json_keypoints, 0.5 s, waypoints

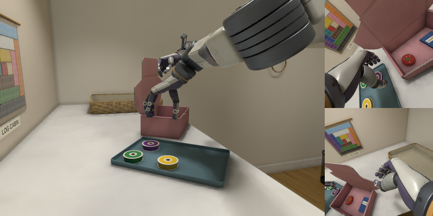R 687 -177 241, -10 76 -65, 99 14 0, 12, tips 15 34 124, 21 60 126, 4 60 126, -12 60 122, -27 62 109. L 544 151 103, 2 0 -100, -100 -6 -2, 66, tips 15 -6 125, 21 -87 125, 4 -88 125, -13 -89 122, -27 -89 109. Base. Camera 277 780 265, 39 -90 -20, -92 -40 1
{"right": {"points": [699.9, -268.3, 318.2, 671.8, -179.7, 240.7, 703.0, -175.3, 240.8], "thumb": [15.0, 33.6, 124.0], "index": [21.0, 59.9, 125.5], "middle": [4.2, 60.2, 125.7], "ring": [-12.4, 60.2, 121.5], "little": [-27.5, 62.5, 109.5]}, "left": {"points": [541.4, 151.3, 223.2, 500.7, 148.5, 102.4, 586.7, 153.8, 104.0], "thumb": [15.3, -6.2, 124.6], "index": [21.0, -87.1, 125.5], "middle": [4.0, -87.7, 125.0], "ring": [-12.8, -88.9, 121.8], "little": [-27.4, -88.8, 109.3]}, "base": [0.0, 0.0, 0.000]}

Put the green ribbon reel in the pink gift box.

{"right": {"points": [700.1, -268.5, 317.9, 671.9, -180.0, 240.4, 703.2, -175.6, 240.4], "thumb": [15.1, 33.1, 123.9], "index": [21.0, 59.9, 125.7], "middle": [4.2, 60.4, 125.5], "ring": [-12.5, 60.1, 121.5], "little": [-27.1, 62.8, 109.5]}, "left": {"points": [562.1, 313.7, 168.6, 520.6, 312.1, 47.9, 607.9, 314.1, 49.4], "thumb": [15.3, -5.5, 124.6], "index": [20.9, -87.5, 125.3], "middle": [4.0, -88.4, 125.5], "ring": [-12.9, -89.6, 121.8], "little": [-27.7, -90.5, 109.3]}}
